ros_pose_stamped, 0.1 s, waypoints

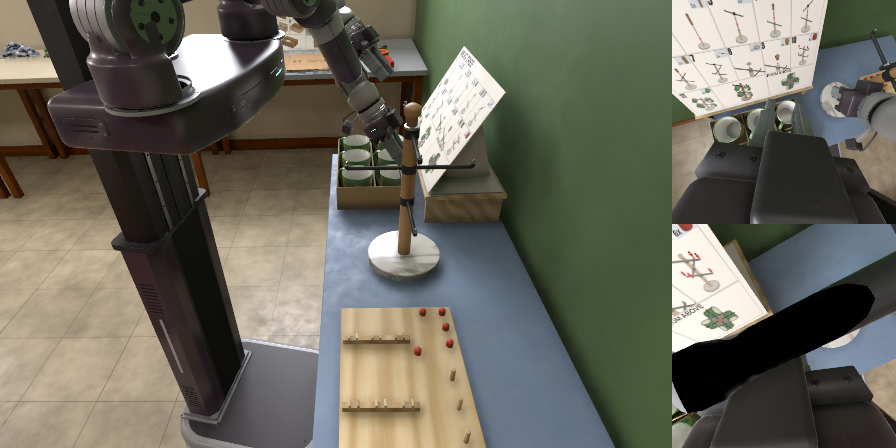R 381 241 205, 57 -7 -82, -11 -99 1, 12. L 309 434 351, 68 -18 -71, -25 -97 1, 26. Base. Camera 446 -699 686, -20 79 -58, 97 22 -4
right_pose: {position: {x: 0.3814, y: 0.2405, z: 0.2046}, orientation: {x: 0.953, y: -0.053, z: 0.298, w: 0.022}}
right_gripper: {position: 0.0121}
left_pose: {position: {x: 0.3086, y: 0.4336, z: 0.3514}, orientation: {x: 0.916, y: -0.115, z: 0.380, w: 0.053}}
left_gripper: {position: 0.0261}
base: {forward: 0.0000, left: 0.0000, turn_left: 0.000}

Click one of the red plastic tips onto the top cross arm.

right_pose: {position: {x: 0.3807, y: 0.2341, z: 0.1951}, orientation: {x: 0.953, y: -0.053, z: 0.298, w: 0.029}}
right_gripper: {position: 0.0000}
left_pose: {position: {x: 0.3088, y: 0.4336, z: 0.3511}, orientation: {x: 0.916, y: -0.114, z: 0.381, w: 0.052}}
base: {forward: 0.0002, left: 0.0002, turn_left: 0.000}
